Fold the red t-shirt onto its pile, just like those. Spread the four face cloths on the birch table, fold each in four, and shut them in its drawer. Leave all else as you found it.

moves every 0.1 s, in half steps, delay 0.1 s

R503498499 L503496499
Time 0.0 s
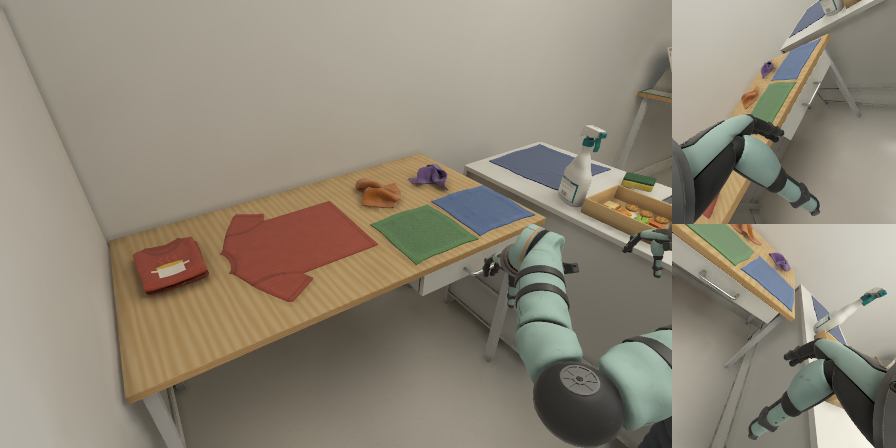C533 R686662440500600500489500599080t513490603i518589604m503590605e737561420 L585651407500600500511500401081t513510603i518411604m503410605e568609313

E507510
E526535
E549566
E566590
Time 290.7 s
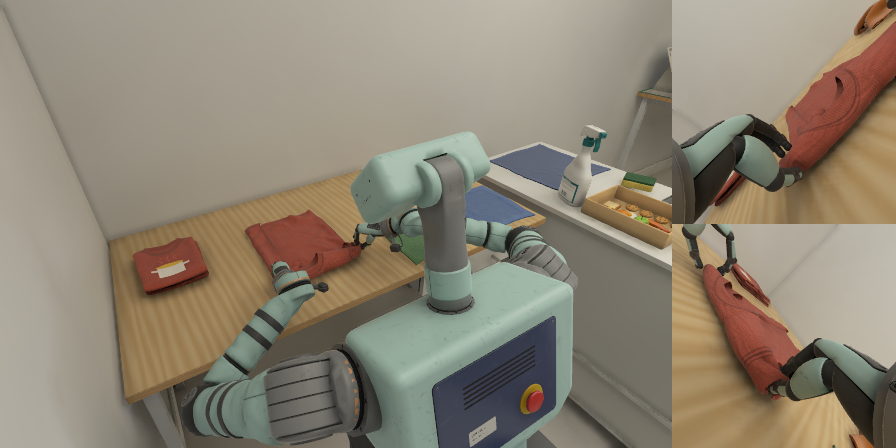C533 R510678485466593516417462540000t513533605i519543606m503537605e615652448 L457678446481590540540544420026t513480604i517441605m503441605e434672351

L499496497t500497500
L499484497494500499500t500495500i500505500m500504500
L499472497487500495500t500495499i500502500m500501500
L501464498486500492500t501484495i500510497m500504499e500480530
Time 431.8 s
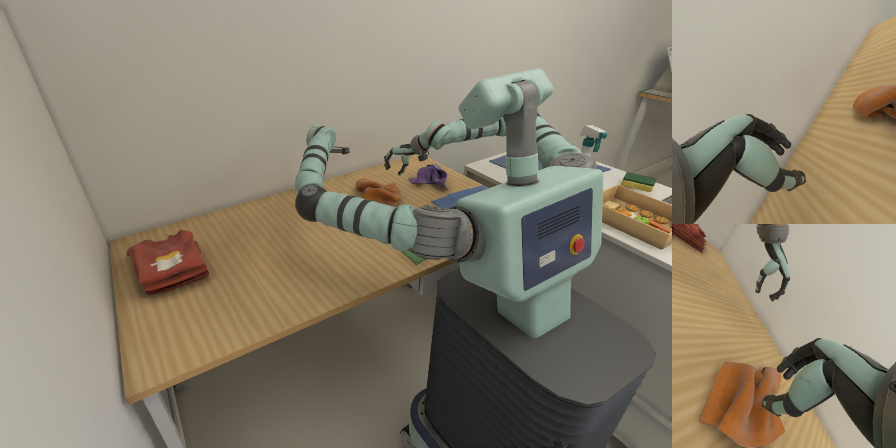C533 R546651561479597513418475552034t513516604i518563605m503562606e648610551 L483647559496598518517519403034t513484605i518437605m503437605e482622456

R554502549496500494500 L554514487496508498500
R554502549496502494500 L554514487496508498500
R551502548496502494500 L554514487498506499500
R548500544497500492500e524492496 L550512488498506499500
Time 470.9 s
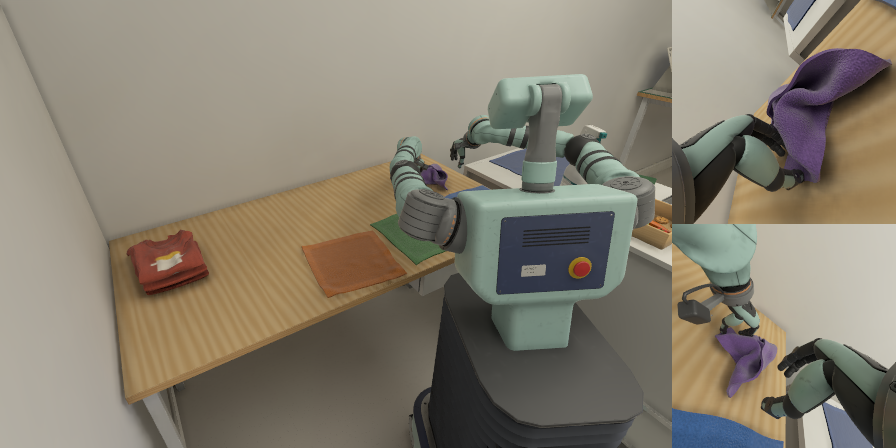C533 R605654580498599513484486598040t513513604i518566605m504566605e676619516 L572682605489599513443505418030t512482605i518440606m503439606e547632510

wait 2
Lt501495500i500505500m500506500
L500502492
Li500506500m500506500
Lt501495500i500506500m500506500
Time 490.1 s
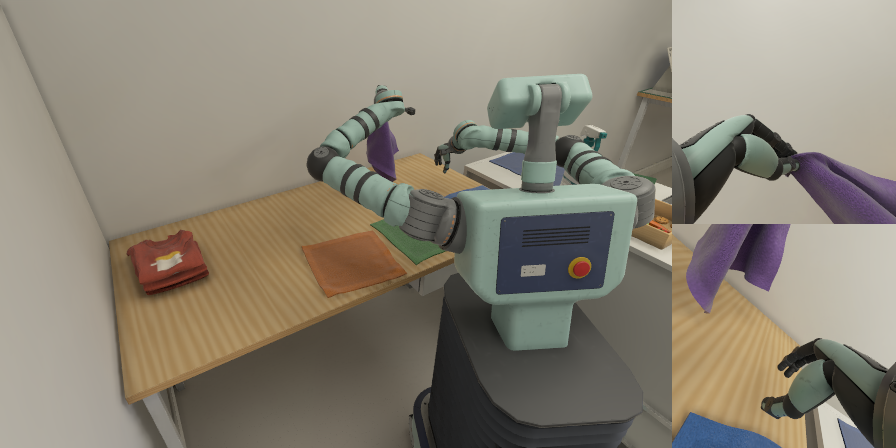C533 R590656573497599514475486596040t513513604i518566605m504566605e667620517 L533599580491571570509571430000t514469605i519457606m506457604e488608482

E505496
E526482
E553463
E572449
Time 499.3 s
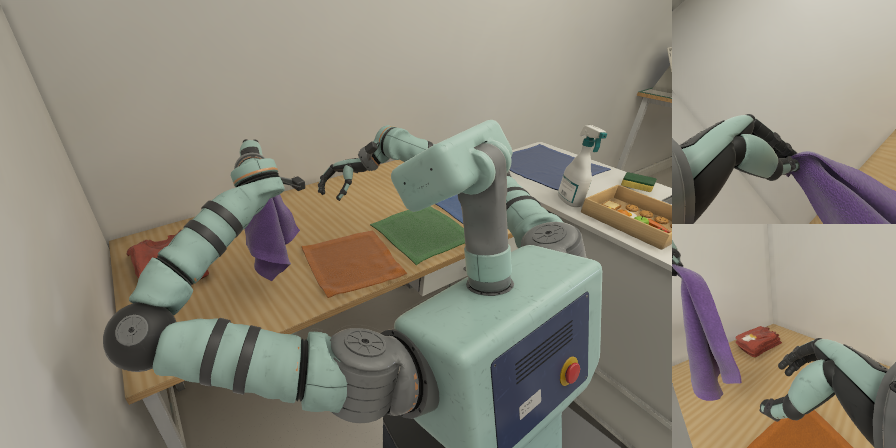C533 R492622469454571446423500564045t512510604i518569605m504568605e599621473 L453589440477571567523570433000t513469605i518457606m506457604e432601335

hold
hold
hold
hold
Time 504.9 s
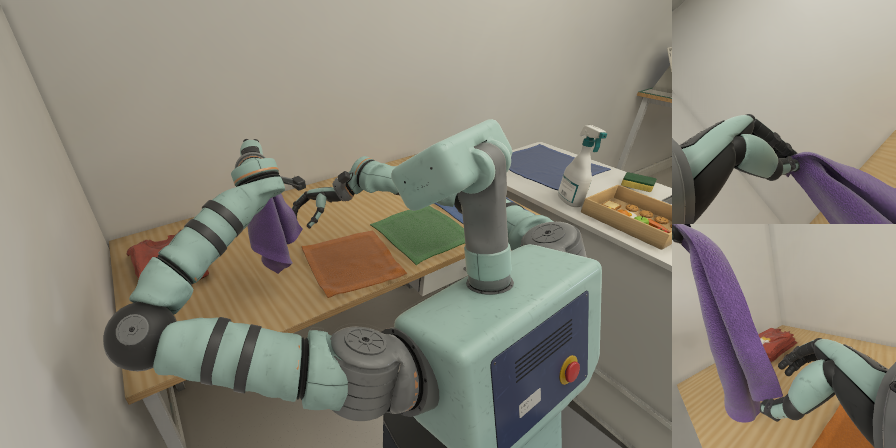C533 R473633454447562442426500567045t512510604i518569605m504568605e584630470 L453588439477571567523571433000t513469605i518457606m506457604e432601335

R492514485
R498506491
hold
R503496497
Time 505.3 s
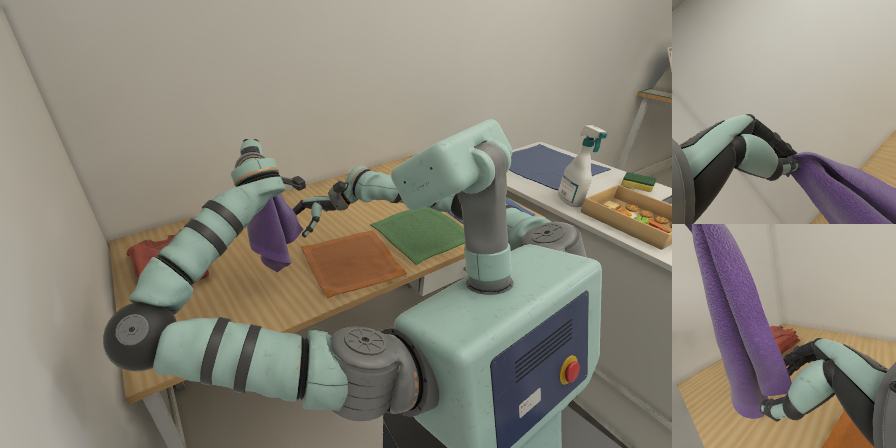C533 R471637451447561442427500568045t512510604i518569605m504568605e582633469 L453588439477571567523571433000t513469605i518457606m506457604e432601335

hold
hold
hold
hold
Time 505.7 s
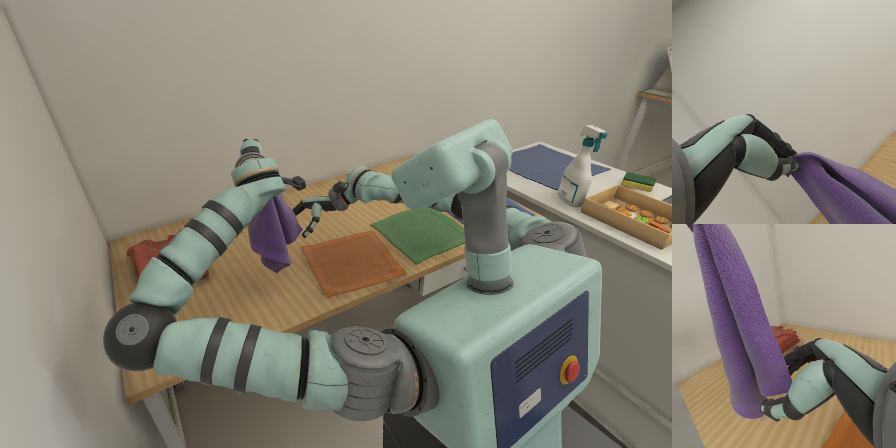C533 R471637450447561442427500568045t512510604i518569605m504568605e582633469 L453588439477571567523571433000t513469605i518457606m506457604e432601335

hold
hold
hold
hold
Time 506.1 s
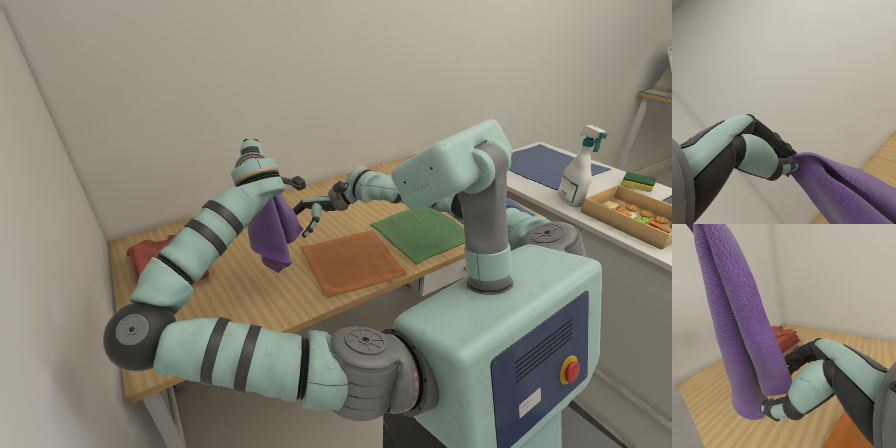C533 R471637450447561442427500568045t512510604i518569605m504568605e582633469 L453588439477571567523571433000t513469605i518457606m506457604e432601335

hold
hold
hold
hold
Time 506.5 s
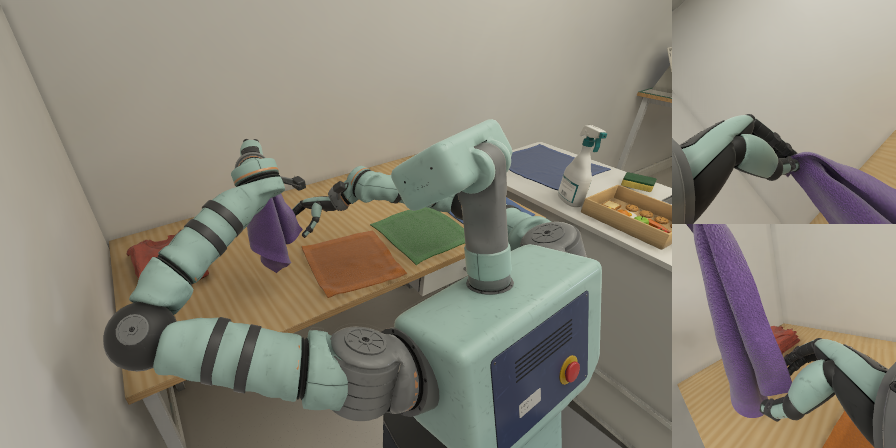C533 R471637450447561442427500568045t512510604i518569605m504568605e582633469 L453588439477571567523571433000t513469605i518457606m506457604e432601335

hold
hold
hold
hold
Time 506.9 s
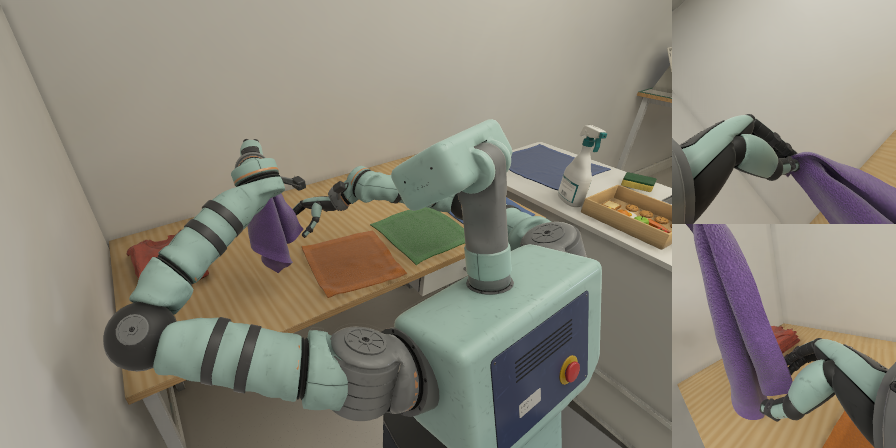C533 R471637450447561442427500568045t512510604i518569605m504568605e582633469 L453588439477571567523571433000t513469605i518457606m506457604e432601335

hold
hold
Rt500502500i500498500m500499500
Rt500506500i500495500m500495500
hold
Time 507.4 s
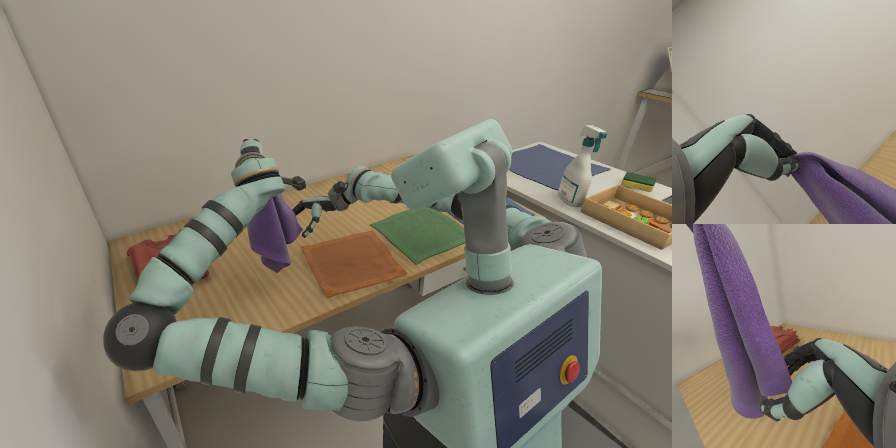C533 R471637450447561442427500568044t512511604i518568605m504568605e582633469 L453588439477571567523571433000t513469605i518457606m506457604e432601335

Rt500505500i500495500m500495500
Rt500504500i500495500m500495500
Rt500503500i500494500m500495500
Rt500503500i500494500m500496500
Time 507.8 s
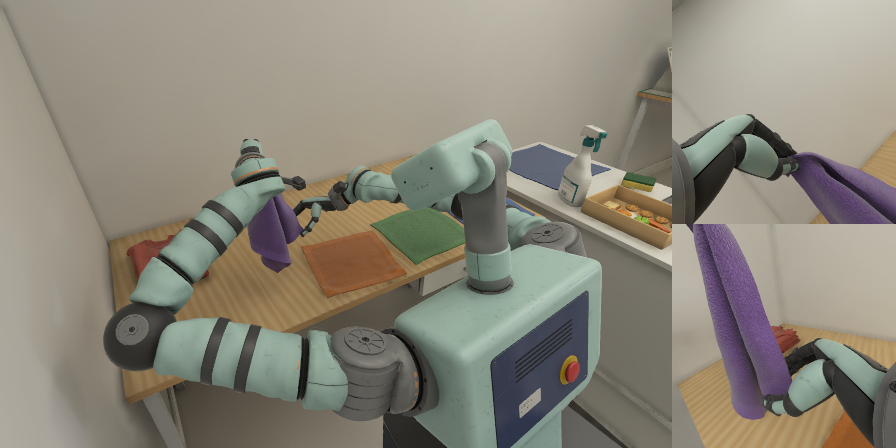C533 R471637450447561442427500568032t513517604i518561606m504562605e582633469 L453588439477571567523571433000t513469605i518457606m506457604e432601335

Rt500503500i500494500m500496500
Rt500504500i500494500m500496500
Rt500504500i500494500m500496500
Rt500504500i500494500m500496500
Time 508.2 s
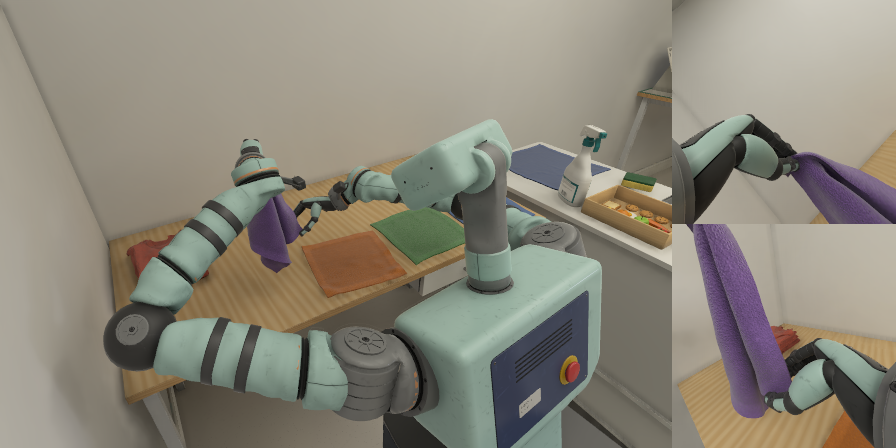C533 R471637450447561442427500568022t513520604i518554606m504557605e582633469 L453588439477571567523571433000t513469605i518457606m506457604e432601335

Rt500504500i500494500m500496500
Rt500504500i500494499m500496500
Rt500504500i500494499m500495500
Rt500504500i500494500m500495500
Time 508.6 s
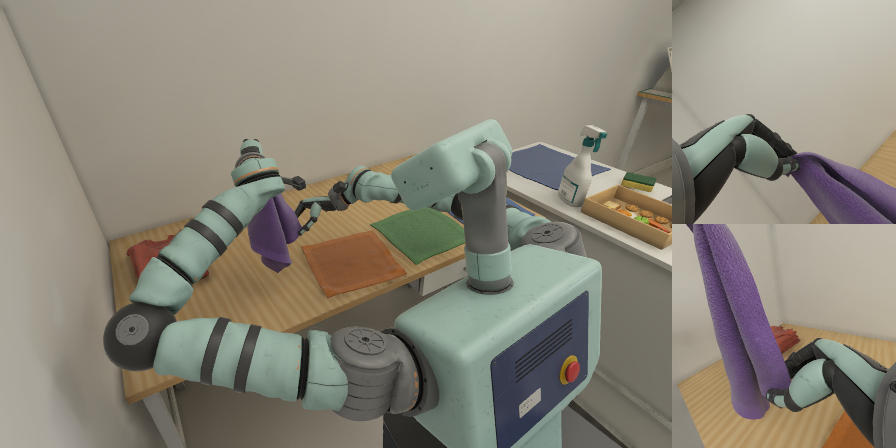C533 R471637450447561442427500568012t513525604i518547605m504552605e582633469 L453588439477571567523571433000t513469605i518457606m506457604e432601335

Rt500504500m500495500
Rt500504500i500495499m500495500
Rt500505500i500494498m500495500
Rt500505500m500495500
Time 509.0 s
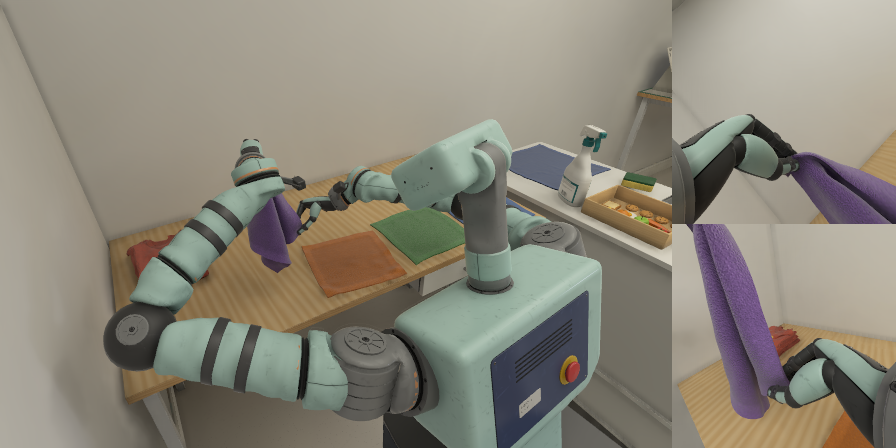C533 R471637450447561442427500568002t513529605i518542605m504545605e582633469 L453588439477571567523571433000t513469605i518457606m506457604e432601335

Rt500506500m500495500
Rt500507500m500495500
Rt500506498i498498499m500498499
Rt502520492i497488495m500494496
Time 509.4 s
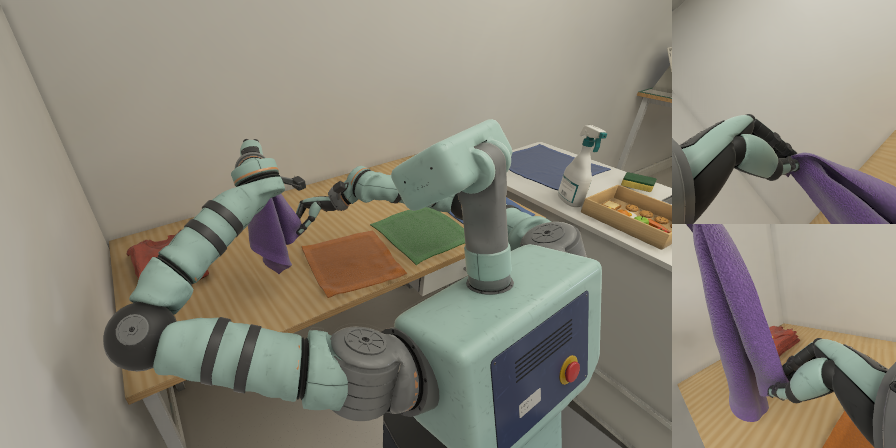C533 R471637450447561442427500568000t513530606i519542606m504542606e582633469 L453588439477571567523571433000t513469605i518457606m506457604e432601335

Rt504532484i496479489m501489493
Rt506538479i497475486m501487493
hold
hold
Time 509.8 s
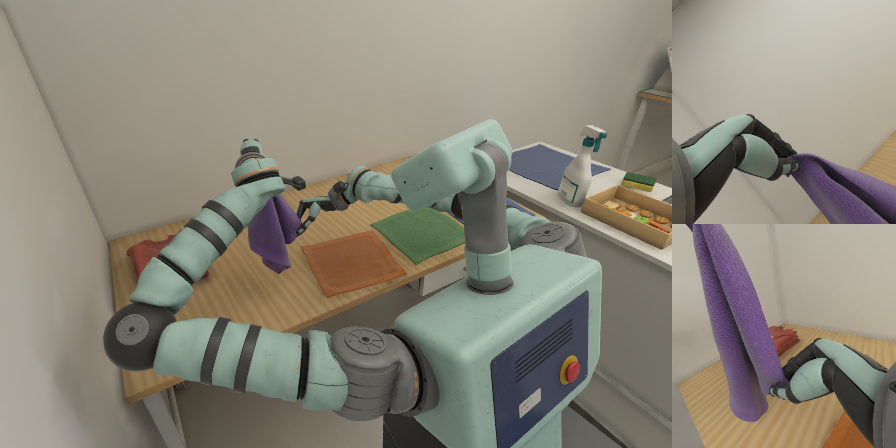C533 R471637450447561442427500568000t512532605i518541605m503540605e582633469 L453588439477571567523571433000t513469605i518457606m506457604e432601335

hold
hold
Rm501488493
hold
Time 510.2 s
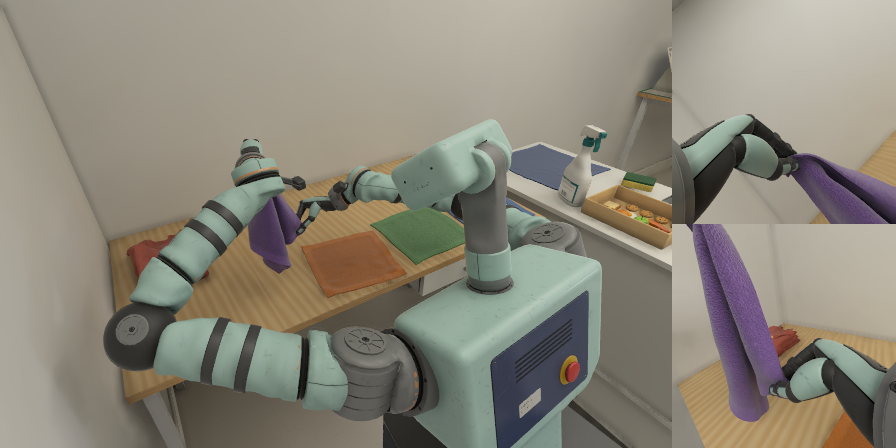C533 R471637450447561442427500568000t512532605i518541605m503541605e582633469 L453588439477571567523571433000t513469605i518457606m506457604e432601335

hold
hold
hold
hold
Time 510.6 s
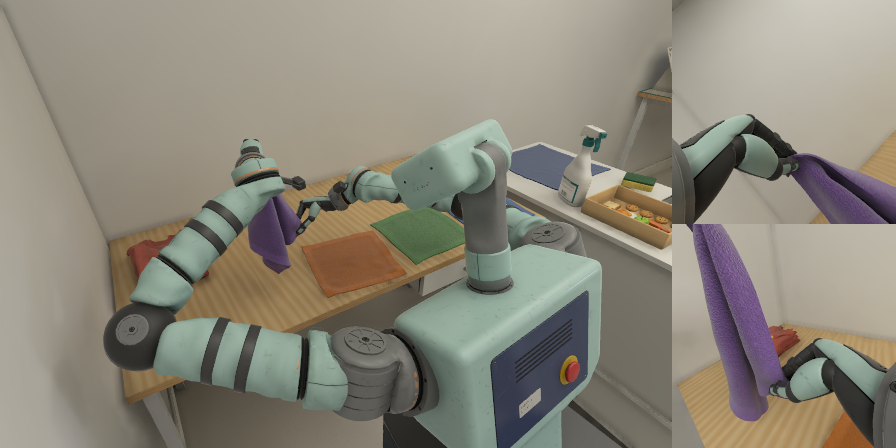C533 R471637450447561442427500568000t512532605i518541605m504541605e582633469 L453588439477571567523571433000t513469605i518457606m506457604e432601335

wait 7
R504492496504500499500 L499502493497500500500
R505488493507500499500 L495508488496500498500
R506484489510500499500 L494510484496500498500
R508482488511502498500 L492512483493500498500
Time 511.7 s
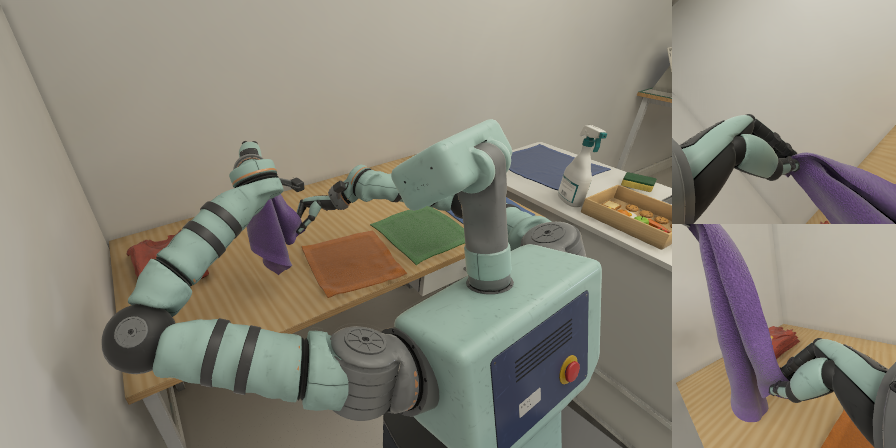C533 R471636450447563444426499568000t512532605i518541605m504541605e582631469 L452589438478572566524569432000t513469605i518457606m506457604e432601333

R509482489511502498500 L488512481492500497500
R509480489511502498500 L488516481492500497500
R509480486513502496500 L488516478490500498500
R508478485514502498500 L487516477490500498500
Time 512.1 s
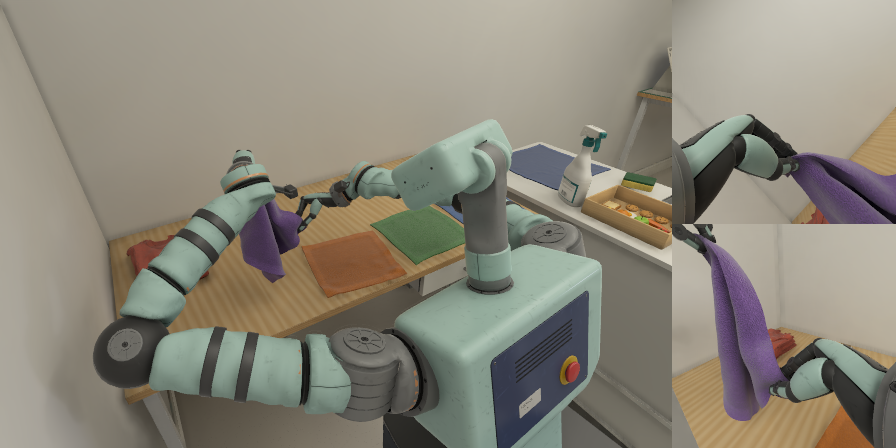C533 R472633448447569450427494569000t512532605i518541605m504541605e582627470 L449593434479576562525565428000t513469605i518457606m506457604e433601328

R508476485516502497500 L486518475492498497500
R509476484516502497500 L486520475492498497500
R509476484516502497500 L486520475489500497500
R511476485516502497500 L486520475489500497500
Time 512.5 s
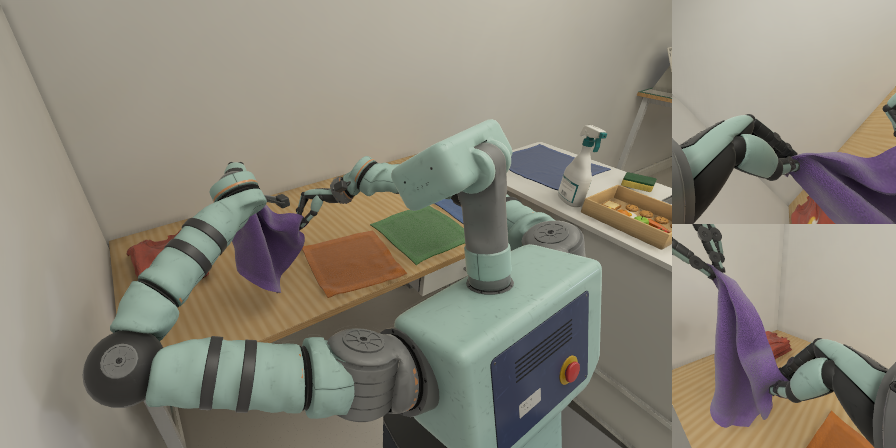C533 R474629445448575459428488569000t512532605i518541605m504541605e581622470 L445598429481580556527560424000t513469605i518457606m506457604e434600321

R511476485516502497500 L486520475489500497500
R511476485516504497500 L486520475489500497500
R511476485516504497500 L486520475490500498500
R511476485516504497500 L486520475490500498500
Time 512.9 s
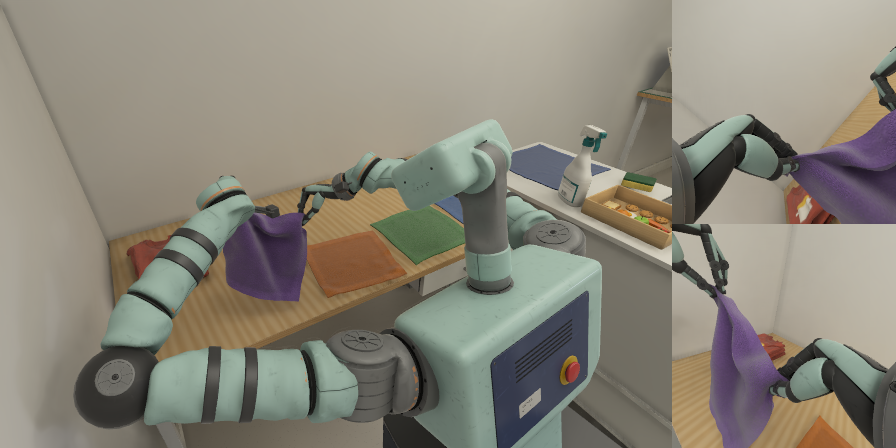C533 R475624442450581470430481568000t512532605i518541605m504541605e579616469 L442604423483585549528552420000t513469605i518457606m506457604e435599314

R511476485516504497500 L487518477489500497500
R511478485513504496500 L486518478489500497500
R509480486513504496500 L487518479492500497500
R508480488513504496500 L490516480493500498500
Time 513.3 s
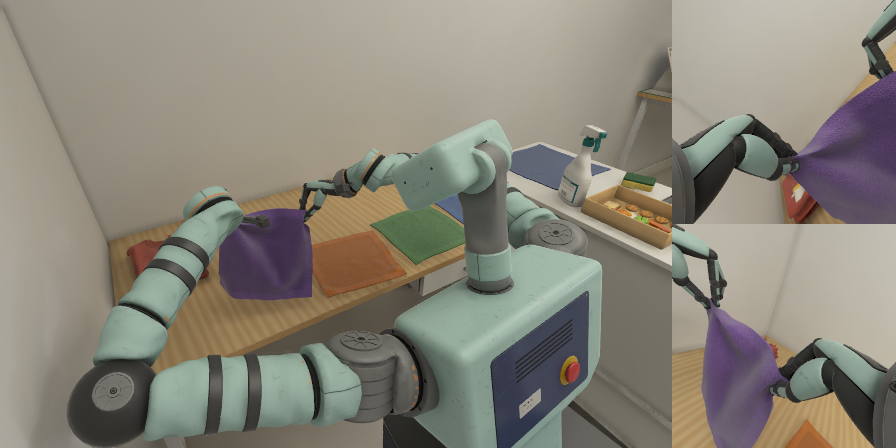C533 R477620439451585481431475568000t512532605i518541605m504541605e577609468 L438609418485589543529545416000t513469605i518457606m506457604e437598308

R508480488511504498500 L491514481492498500500
R508482488509504498500 L492512483492498497500
R506486489509504498500 L492510485493500498500
R506488492509502498500 L494508487494500500500
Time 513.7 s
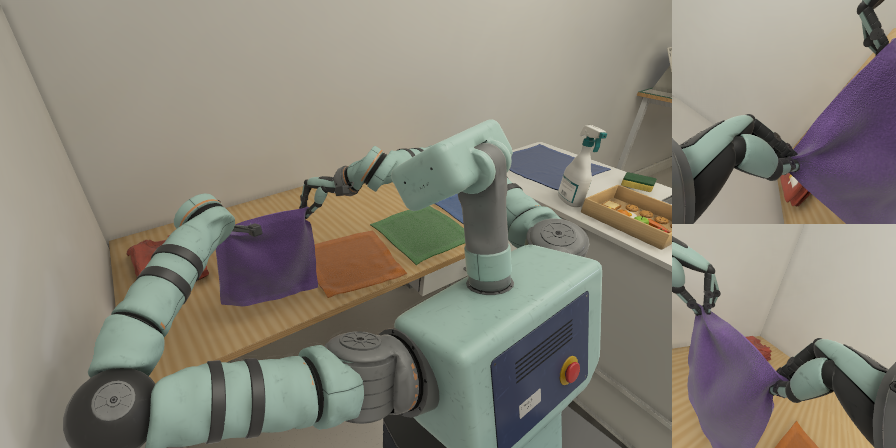C533 R478616437453588491433471568000t512532605i518541605m504541605e575603466 L435613414487592537531540414000t513469605i518458606m506457604e439597305

R506490495 L498502491497500500500
hold
L503498500
hold
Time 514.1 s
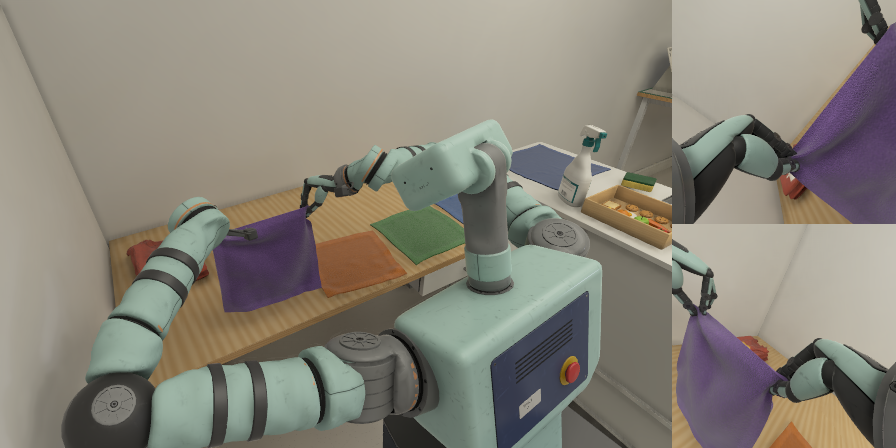C533 R479615436454588494433469567000t512532605i518541605m504541605e574601465 L434615412487593535531538413000t513469605i518458606m506457604e440597303

hold
hold
hold
hold
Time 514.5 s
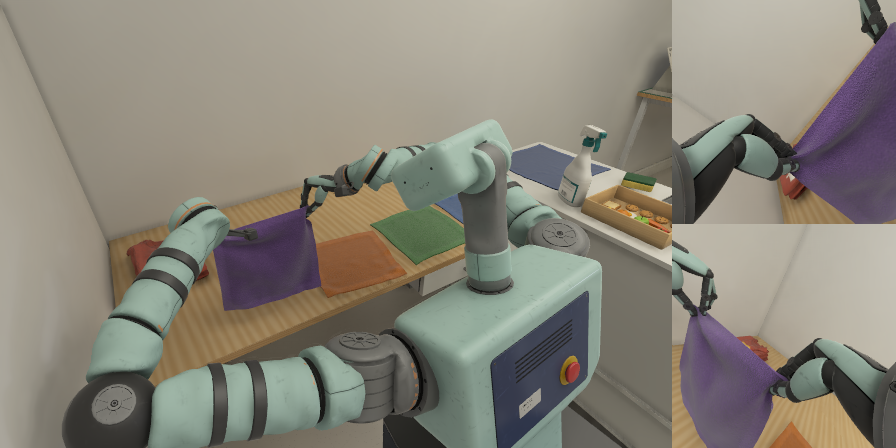C533 R479615436454588494433469567000t512532605i518541605m504541605e574601465 L434615412487593535531537413000t513469605i518458606m506457604e440597303

hold
hold
hold
hold
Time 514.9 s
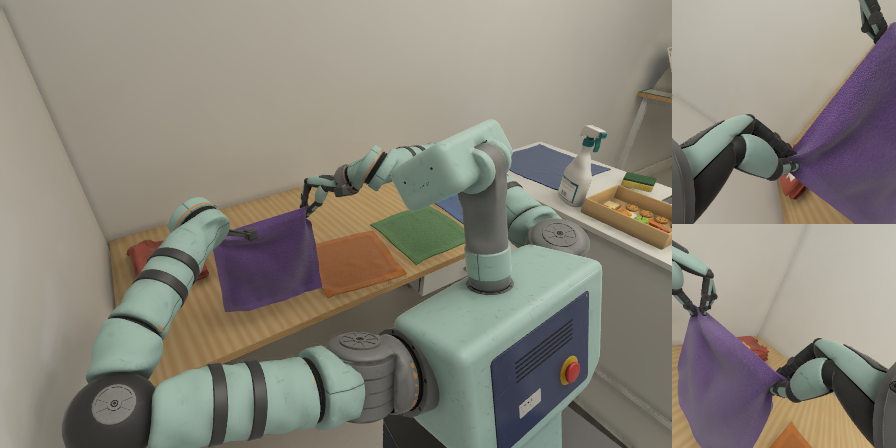C533 R479615436454588494433469567000t512532605i518541605m504541605e574601465 L434615412487593535531538413000t513469605i518458606m506457604e440597303

hold
hold
hold
hold
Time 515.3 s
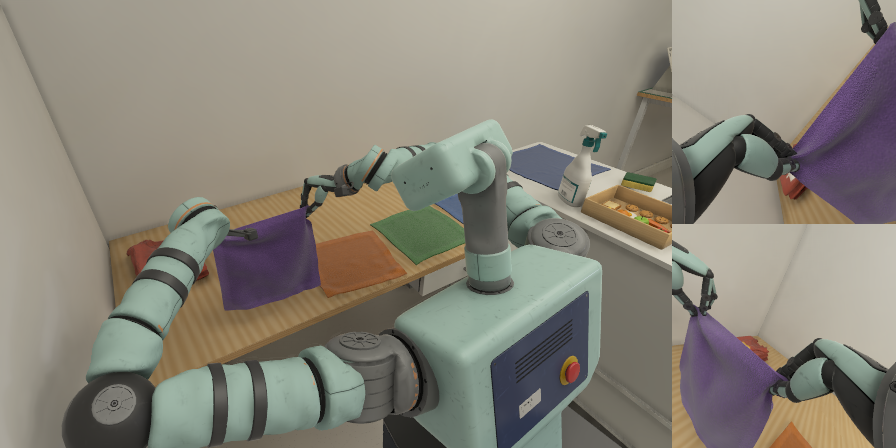C533 R479615436454588494433469567000t512532605i518541605m504541605e574601465 L434615412487593535531538413000t513469605i518458606m506457604e440597303

hold
hold
hold
hold
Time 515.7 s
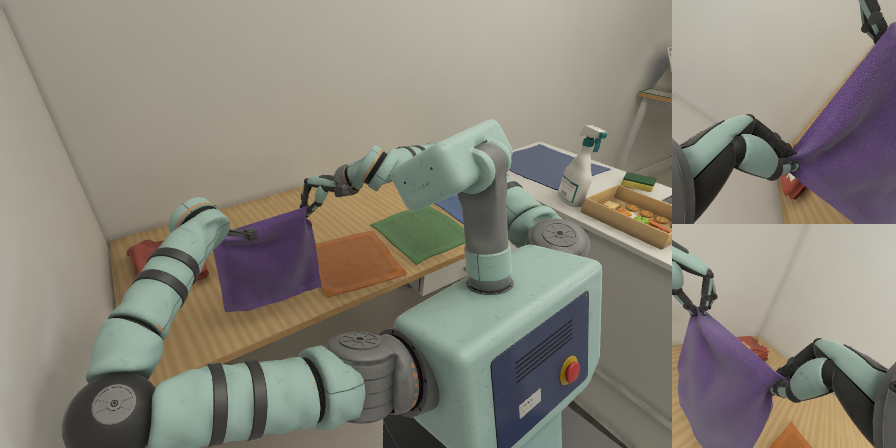C533 R479615436454588494433469567000t512532605i518541605m504541605e574601465 L434615412487593535531538413000t513469605i518458606m506457604e440597303

hold
hold
hold
R508498488495500497500 L509496489493500498500
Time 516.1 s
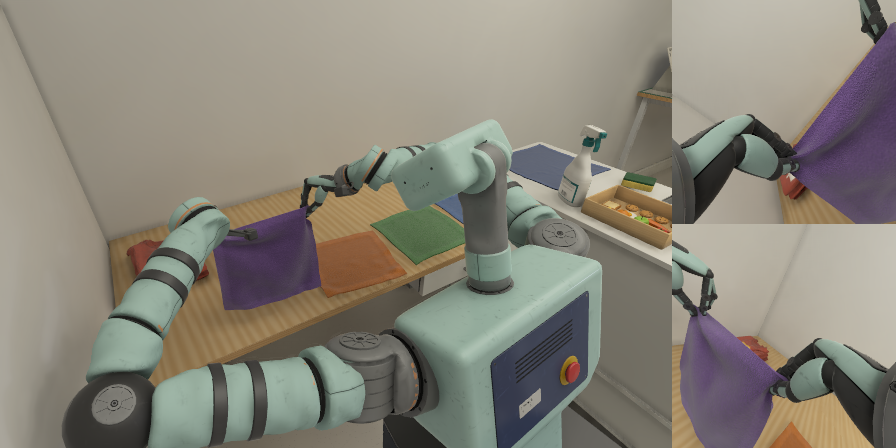C533 R479615436454588494433469567000t512532605i518541605m504541605e574601465 L434615412487593535531538413000t513469605i518458606m506457604e440597303

R514498477490498492500 L514496477485500495500
R518496473491496490500 L516496473483500493500
R518496473489496488500 L518496473482500495500
R517498471486496488500 L520498471481500493500
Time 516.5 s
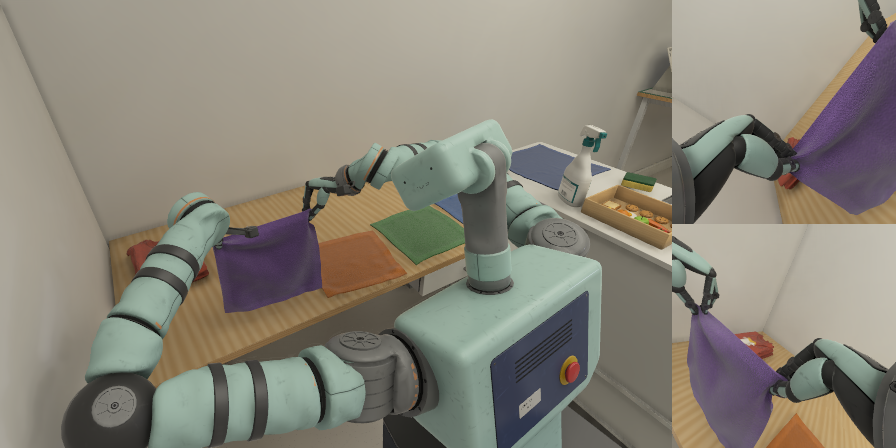C533 R481615432458590489431476568000t512532605i518541605m504541605e574599464 L436615408490596527532529410000t513469605i518458606m505457604e440596303

R517502468486496488500 L517500471479500492500
R517502468488496487500 L517502471479500492500
R519504470488496487500 L519504470481500493500
R519506470489496488500 L519506470481500493500
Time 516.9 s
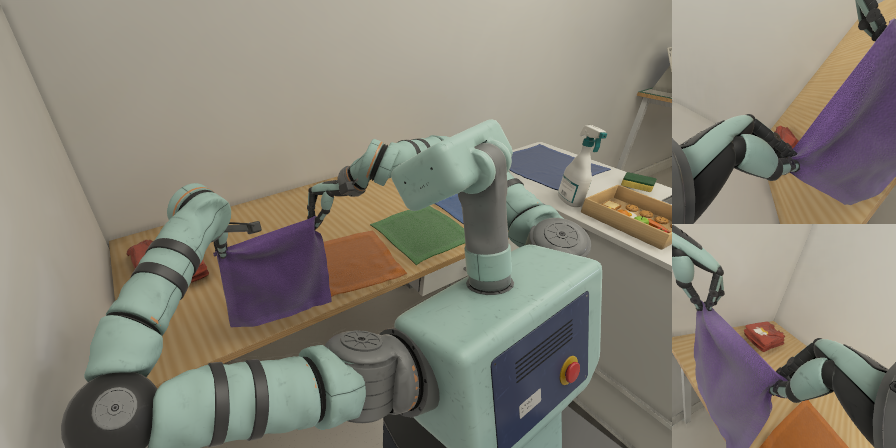C533 R484616425468592479427490568000t512532605i518541605m504541605e573596463 L439616401496599512533513407000t513469605i518458606m505458604e440596303

R517506471491496490500 L518506473481500493500
R516508473491498490500 L517508474483500496500
R515510475492498491500 L515512475486500496500
R514512477493498493500 L514512477490500495500
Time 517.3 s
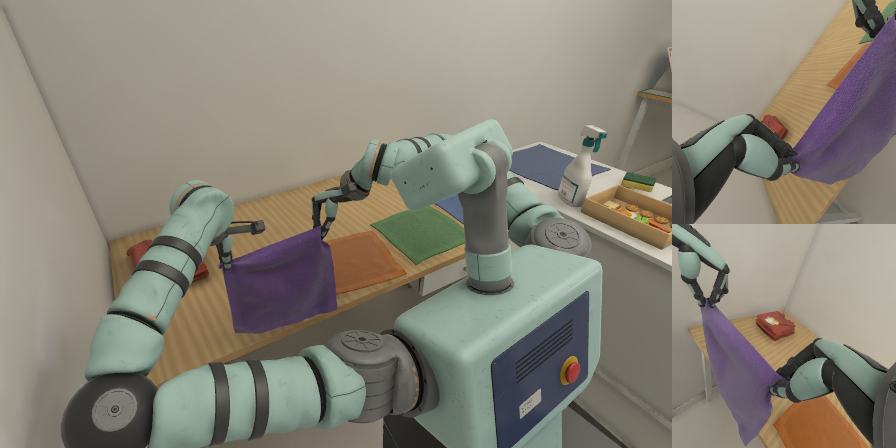C533 R488619418476593471425501566000t512532605i518541605m504541605e572594462 L443618395500600499534499406000t513469605i518458606m505458604e441595302

R513516478496498496500 L513514478492500497500
R511522482 L511522482
R511530485 L511530485
R511542488 L509542486
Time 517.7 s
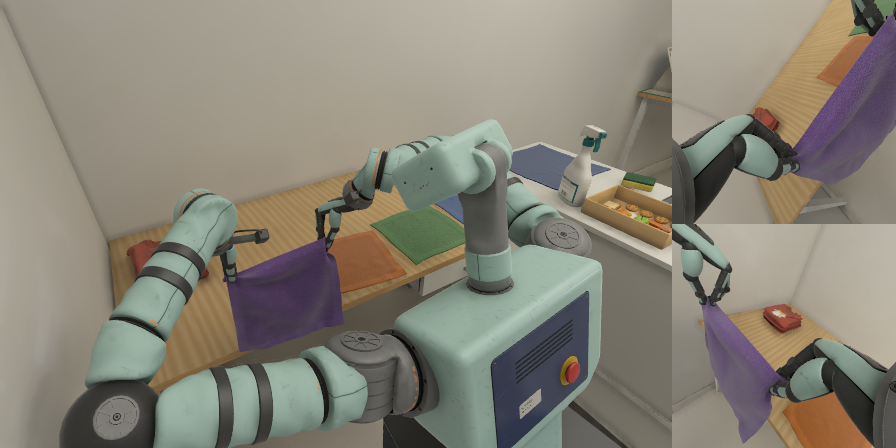C533 R490623414480593468424506565000t512532605i518541605m504541605e571595462 L445623390502600493533493406000t513469605i518458605m505458604e443594299

R511554488 L508554488
R508560490497500500500 L508560490
R505562493e491552508 L505560493
R501560499e490556507 L501558499
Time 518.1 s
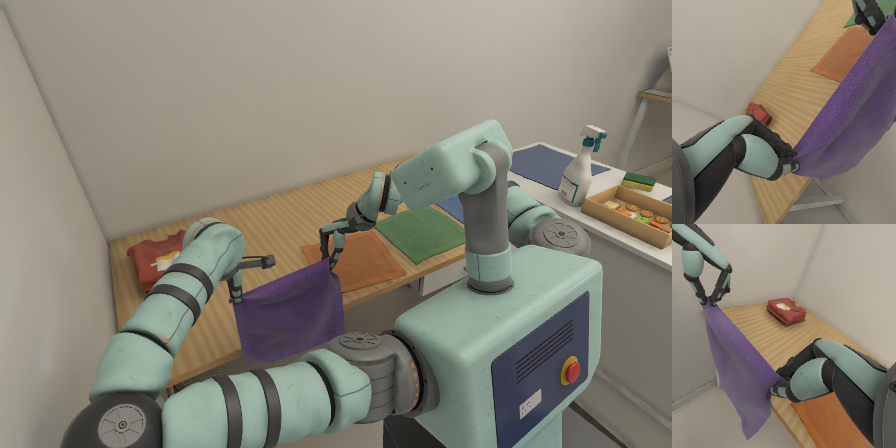C533 R491635411480592467424507565000t512532605i518541605m504541605e570601463 L447635387502600493533492406000t513469605i518458605m505458604e446593294

R500558506 L500558506
R497558511 L497558511
R495556515 L494554514
R493550519 L492548518
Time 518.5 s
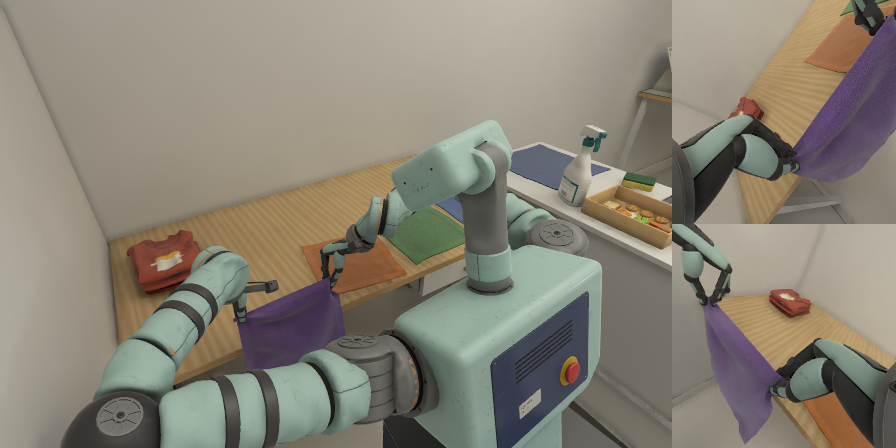C533 R491649412480592467424507565000t512532605i518541605m504541605e569612465 L446649388502600493533492406000t513469605i518458605m505458604e445594296

R490542522503500500500 L490542522
R486536529 L486536529504500502500
R481530536503500503500 L483530534
R481528541504500504500 L479526540505500503500
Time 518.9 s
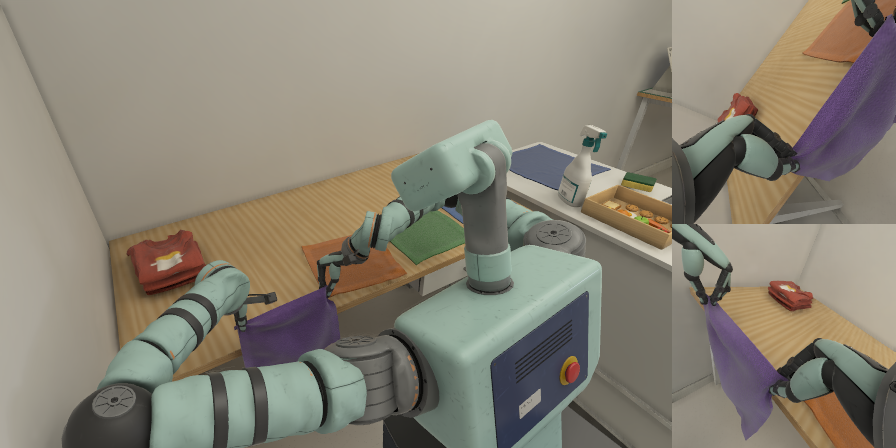C533 R488660417480593468424507565000t512532605i518541605m504541605e570621466 L443660394502600494533493406000t513469605i518458605m505458604e440600302

R479526546507500505500 L476526545505500503500e476528543
R476522548508500503500 L475522547505500503500e478530544
R475518550505500503500 L475518550505500503500e479534543
R476516545504500502500 L475516547504500502500
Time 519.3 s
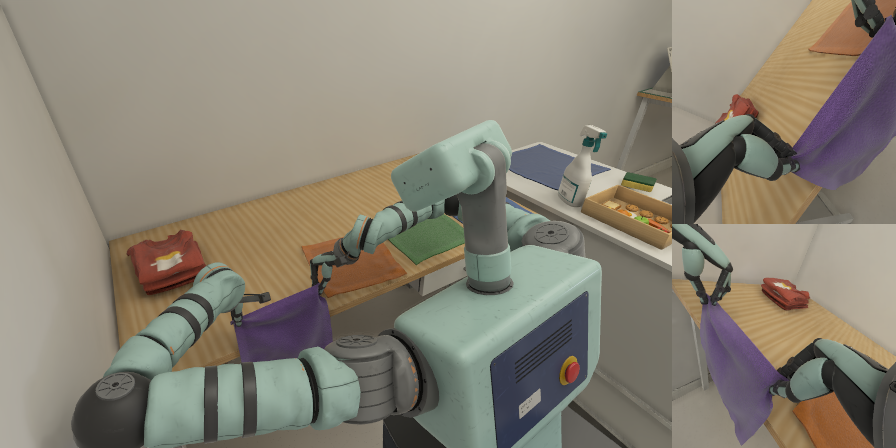C533 R481667429478594472424501565000t512532605i518541605m504541605e573628466 L436667405501600498533497406000t513469605i518458606m505458604e433608313

R476514545 L476514545
R478510544503500500500 L478510544
R479510540 L479510543501500501500
R479510540 L479508540
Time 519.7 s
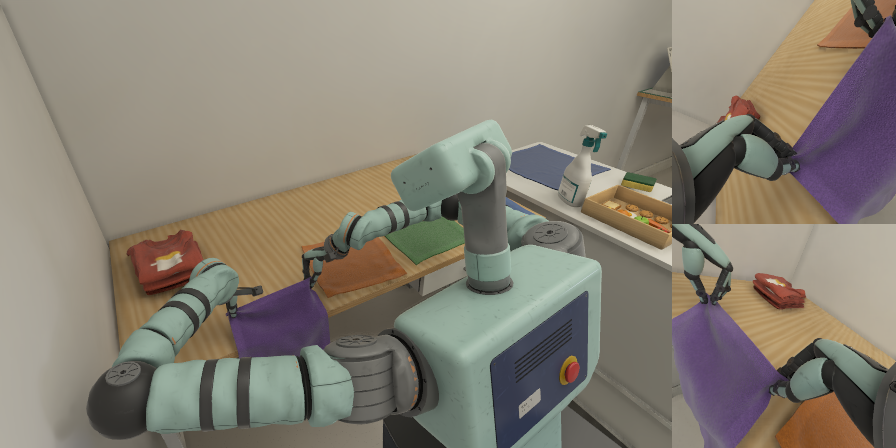C533 R476670438478594474424500565000t512532605i518541605m504541605e572630466 L431670414501600499533498406000t513469605i518458606m505458604e431613320

R481508541503502500500 L481508539
R481506539 L481508539
R481506536 L481506539
R484506536 L482504537
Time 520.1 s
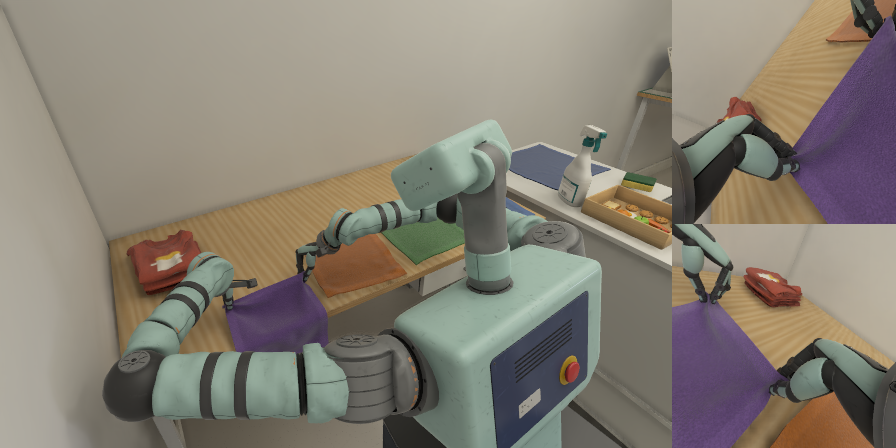C533 R471673448479594475424500565000t512532605i518541605m504541605e570632465 L426673424501600499533499406000t513469605i518458606m505458604e430618328

R484504536501500499500 L483502534
R484502533 L484502533
R484500530 L484502533
R487500530501500501500 L486500532
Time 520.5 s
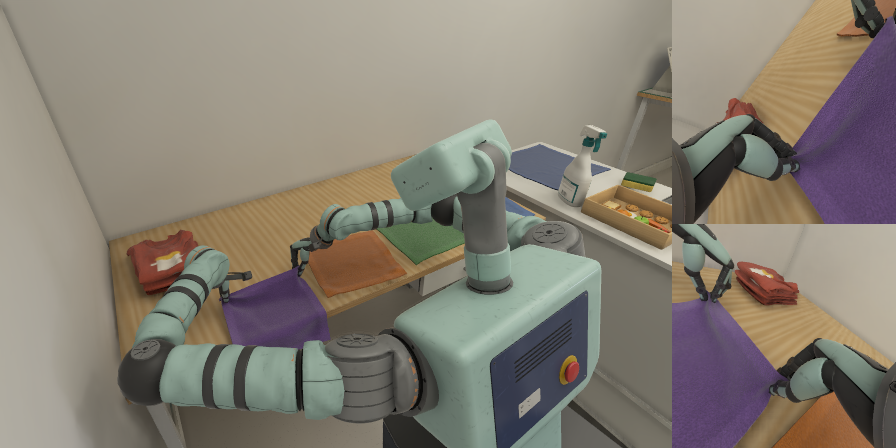C533 R467675456480595475424500565000t512532605i518541605m504541605e568632463 L422675432501600499533499406000t513469605i518458606m505458604e430622336

R490500528 L487498528
R490498525 L490498525501500501500
R490496522 L490498522
R497496511 L495496512
